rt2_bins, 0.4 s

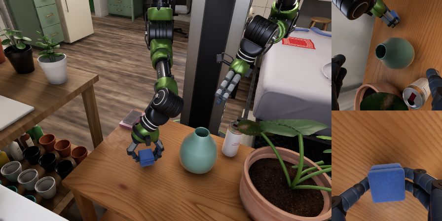R 506 -65 664, 0 0 -100, -64 77 0, 45, tips 0 -30 145, 12 31 147, -12 31 147. L 328 126 866, 66 -25 -71, -75 -9 -66, 126, tips 0 75 145, 12 -74 147, -12 -74 147. Camera 959 180 1265, -74 -29 -61, -39 92 4

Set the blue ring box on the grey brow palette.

0 83 90 149 128 128 83 194 128 128 128 128 128 128 128 128 128 128 128 128 128 128 128 0 128 128 128 128 128 128 128 128 128
